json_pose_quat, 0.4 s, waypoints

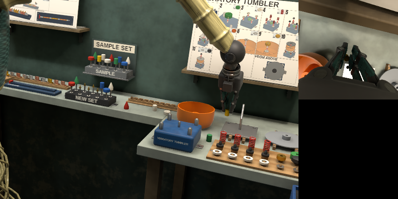R 945 -336 70, 27 21 -94, 61 -79 0, 15. Camera -31 -1448 520, 47 83 -30, 88 -47 8
{"arm": {"position": [0.945, -0.336, 0.070], "rotation": [0.057, -0.932, -0.319, -0.164], "gripper": 0.015}}

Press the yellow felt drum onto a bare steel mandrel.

{"arm": {"position": [0.852, -0.252, 0.135], "rotation": [0.059, -0.929, -0.329, -0.161], "gripper": 0.000}}
